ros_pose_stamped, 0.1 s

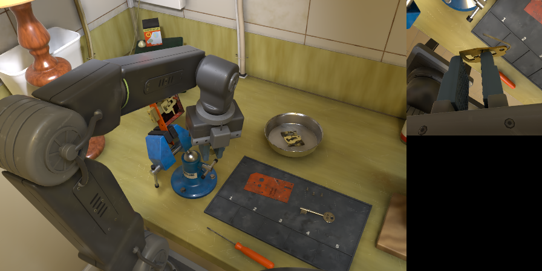R 247 2 178, -1 15 -99, 76 -65 -11, 17. Camera -176 -293 700, 59 43 -68, 53 -84 -7
pose: {position: {x: 0.2474, y: 0.0019, z: 0.1782}, orientation: {x: -0.907, y: -0.415, z: -0.026, w: 0.071}}
gripper: {position: 0.0172}

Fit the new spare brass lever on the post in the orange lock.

pose: {position: {x: 0.2517, y: 0.0148, z: 0.1978}, orientation: {x: -0.873, y: -0.478, z: -0.062, w: 0.078}}
gripper: {position: 0.0003}
